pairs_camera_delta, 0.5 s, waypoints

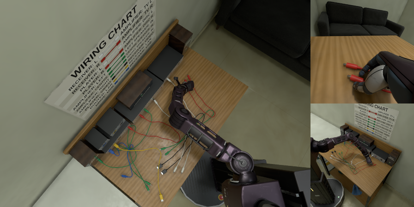R 210 -143 1300, -10 -27 96, 98 -20 4, 8, tips 13 25 105, 12 56 106, 6 36 62, -8 34 56, -18 33 50. Base. Camera 1240, 0 -24 -97

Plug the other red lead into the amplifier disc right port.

position x=-2 y=+0 z=+3 rotation rx=-0.1 ry=-0.2 rz=+0.1 grip=-8 thumb thumb_x=+0 thumb_y=+8 thumb_z=-2 index index_x=+2 index_y=-13 index_z=-3 middle middle_x=+0 middle_y=+0 middle_z=+1 ring ring_x=+0 ring_y=+0 ring_z=+0 little little_x=+0 little_y=+0 little_z=+0 | base forward=+0 left=+0 turn_left=+0.0
